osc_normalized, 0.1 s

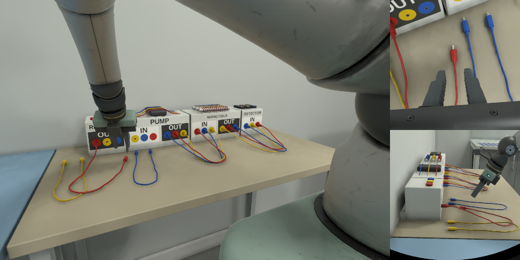R 613 257 861, 47 -15 -87, -30 -95 0, 26. Camera -57 323 1072, 87 -42 -25, -44 -90 1

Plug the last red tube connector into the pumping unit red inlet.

[0.023, -0.005, -0.037, 0.000, 0.000, 0.007, 0.53]
